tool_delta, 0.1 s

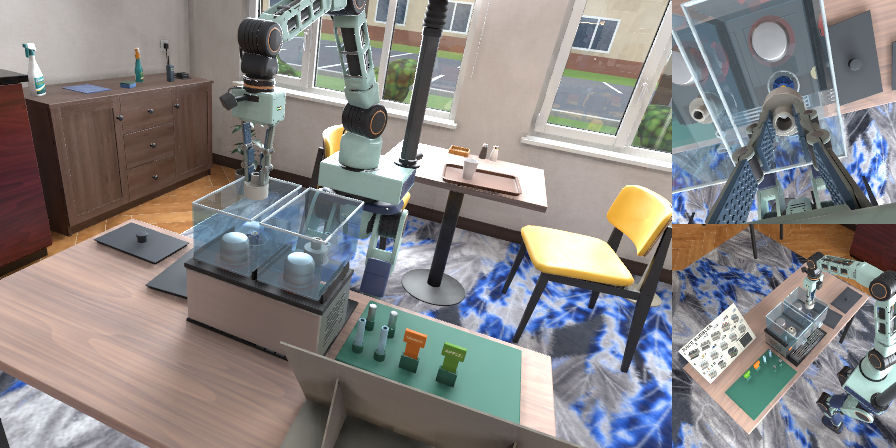R -138 346 926, 1 100 1, -93 1 37, 24. Base. Camera 691, 5 44 90, 99 -11 0

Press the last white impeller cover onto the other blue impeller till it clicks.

R500499543499501500477 B500500500
